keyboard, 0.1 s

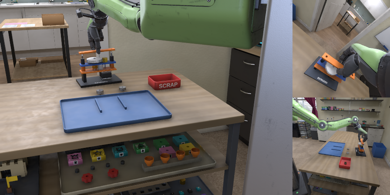R -199 248 1191, 8 100 4, -41 -1 91, 18, tips 15 29 124, 23 62 126, 6 62 125, -11 43 56. Base. Camera 1245, 0 36 93, 100 1 0

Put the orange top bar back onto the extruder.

> x15
